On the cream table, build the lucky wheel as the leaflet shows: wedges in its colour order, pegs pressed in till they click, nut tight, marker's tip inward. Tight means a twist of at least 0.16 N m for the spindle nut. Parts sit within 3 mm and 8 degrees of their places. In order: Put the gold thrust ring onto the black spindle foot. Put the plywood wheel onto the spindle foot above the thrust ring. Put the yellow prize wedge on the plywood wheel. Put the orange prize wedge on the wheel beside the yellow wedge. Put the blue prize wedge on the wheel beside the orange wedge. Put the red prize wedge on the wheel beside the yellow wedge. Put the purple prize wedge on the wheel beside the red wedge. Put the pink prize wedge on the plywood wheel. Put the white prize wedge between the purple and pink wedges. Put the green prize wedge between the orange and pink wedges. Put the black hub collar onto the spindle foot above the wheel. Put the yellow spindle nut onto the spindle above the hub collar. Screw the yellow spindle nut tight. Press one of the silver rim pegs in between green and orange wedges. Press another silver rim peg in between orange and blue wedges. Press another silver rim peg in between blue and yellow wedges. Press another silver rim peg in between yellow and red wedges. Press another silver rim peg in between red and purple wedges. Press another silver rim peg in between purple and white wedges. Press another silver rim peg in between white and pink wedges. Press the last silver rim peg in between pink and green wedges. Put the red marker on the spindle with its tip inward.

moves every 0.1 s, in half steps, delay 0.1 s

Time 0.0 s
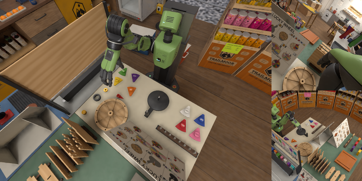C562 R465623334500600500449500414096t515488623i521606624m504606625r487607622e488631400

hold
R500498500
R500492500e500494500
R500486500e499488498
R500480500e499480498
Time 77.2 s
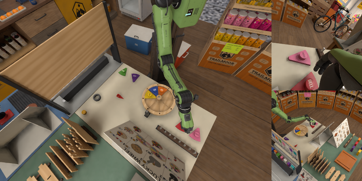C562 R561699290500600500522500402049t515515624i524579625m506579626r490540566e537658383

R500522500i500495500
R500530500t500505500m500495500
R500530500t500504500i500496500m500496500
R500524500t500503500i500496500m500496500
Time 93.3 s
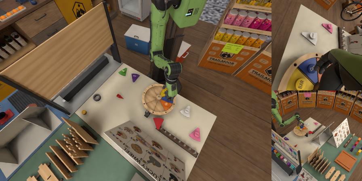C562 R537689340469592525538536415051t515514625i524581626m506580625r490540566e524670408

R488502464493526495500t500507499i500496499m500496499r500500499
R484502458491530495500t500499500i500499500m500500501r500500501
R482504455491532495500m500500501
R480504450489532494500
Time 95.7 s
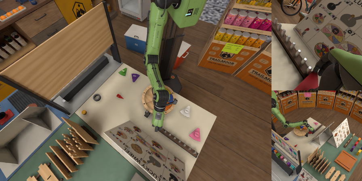C562 R521702291500600500479500402040t515519625i523575626m506574626r490540566e513661388

R502528501t500505500i500494500m500495500
R501534503i500494500m500495500
Rt500506500i500494500m500495500
R498536506t501507499i501494499m500495500
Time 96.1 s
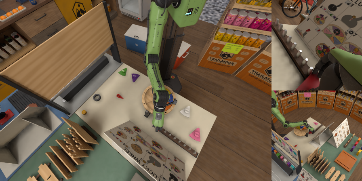C562 R522703291500600498480498402034t514519625i523570626m506567625r490540566e514660388

Rt501508499i501494499m500495500
Rm500496500
Rm500496500
Rt501507500i500496501m500496501
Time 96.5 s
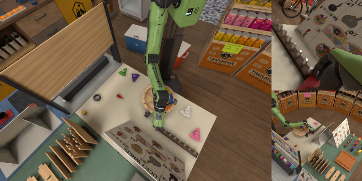C562 R522703291500600498480498402027t514522625i524566625m506561625r490540566e514661388

Rm500497501
R497532508t501507500i500496501m501496501
R497520508t501508499i500493499m501495500
R497502508t501508499i500492499m500495500
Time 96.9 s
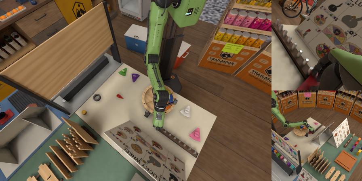C562 R522703291500600498480498402019t515526625i524564626m506556626r490540566e514661388

R498470512504502501500t500507500i499491499m500495500
R498436523500504500500t500505500i499494500
R501436554498504499500t500504500i500495500
R505458583500504500500t500505500i500495500
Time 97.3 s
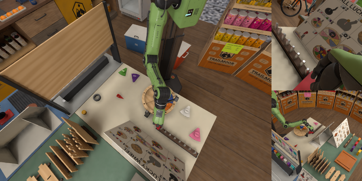C562 R522694295500600499478499402004t515534624i523554626m507551626r490540566e512661389

R505472596t500505500
R507476596501502498500t500505500
R509478597t500505500
R508478599503502499500t500503499i500499499m500499499
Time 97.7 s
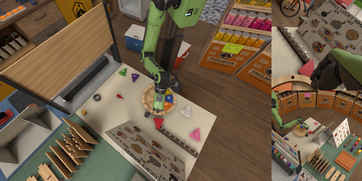C562 R523688315501600498476498403000t515539625i524550626m507550626r490540566e507666403

R507486601503500499500t500507497i499496498m499497498r500500498
R507496601503498499500r500500497
R508500599503496497500t500504499i499498499m500498499r500500497
R508502595503496497500r500500497
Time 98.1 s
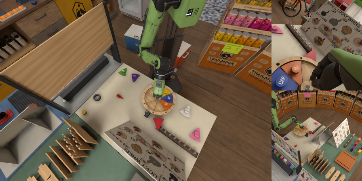C562 R525685337502600499477500403000t515541624i524549625m506550625r490540564e502669419

R506506581503494497500
R506512564503494499500r500501498
R504518540503496499500i500498500
R503520520503498499500r500501499
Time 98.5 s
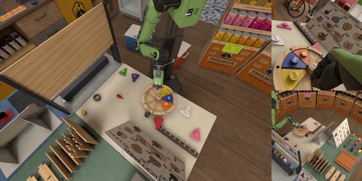C562 R526687353503600501481501402000t515541624i523550625m507550625r490541561e498668436

R502514507
hold
hold
hold
R501496485t500501499i500502500m500501500
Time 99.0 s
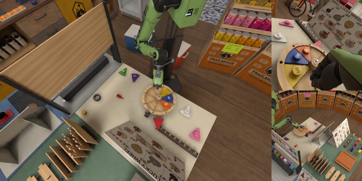C562 R526689354504600501481502402000t515541624i524550626m507550625r490541561e497668439

R500494466499502502500t500490500i501512501m501512501r500499502
R497494439499506502500t500479501i501523501m500524502r500499505
R494498419499506502500t500476500i501525500m499524500r500499505
R494500408499506502500i499518499m499517499
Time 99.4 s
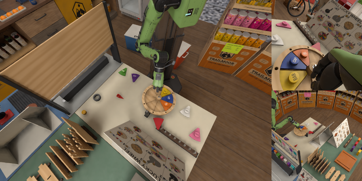C562 R526688347503600501479502402015t515531625i525561626m507562626r490540563e499669432

R493500404497504501500
R492504401497504501500t500497500
R492510401499502502500
R492514401
